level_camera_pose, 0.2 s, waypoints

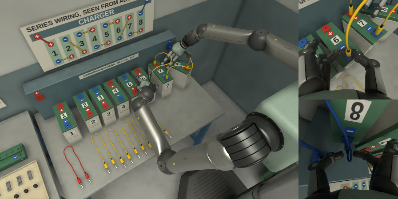R 142 979 1026, -54 82 20, -31 3 -95, 21, tips 0 -20 131, 23 98 133, 0 18 132, -23 103 129. L 23 986 800, 8 60 79, 98 12 -18, 9, tips 0 15 144, 23 -77 145, 0 -12 146, -23 -78 145. Base. Camera 1918, 2 82 57, 100 -2 0
R536745507446582520469503405021t500500500i500500500m500500500r500500500 L506746450508560579598512482009t500500500i500500500m500500500r500500500 B500500500

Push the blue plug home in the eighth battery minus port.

R536745507446582520469502405033t500493500i500505495m500506499 L505749450507561579598512482000t500479490m500532481r500499499
